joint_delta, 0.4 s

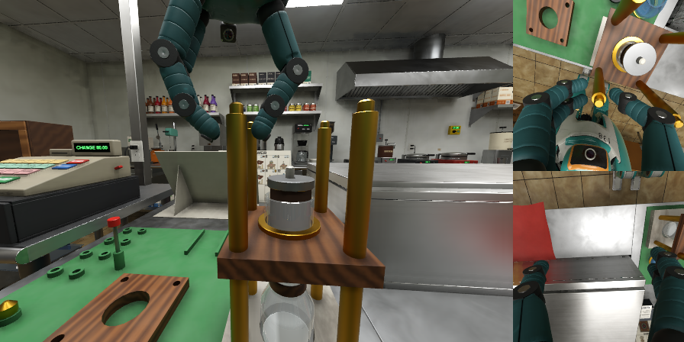R joints 104 89 -62 107 116 -109 -43, 377 -321 360, 0 0 -100, 0 100 0, 126, tips 0 -75 146, 12 74 147, -12 74 147. L joints 120 50 -77 110 -63 89 11, 349 38 298, 1 0 -100, 25 -97 0, 27, tips 0 22 145, 12 -22 146, -12 -21 146. Torso joints 480. Base. Head 5 7. Camera 200 8 276, 99 8 -13, 8 -100 0

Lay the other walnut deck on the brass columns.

L506501505493508509496502t500501500i500499500m500499501 B500500500
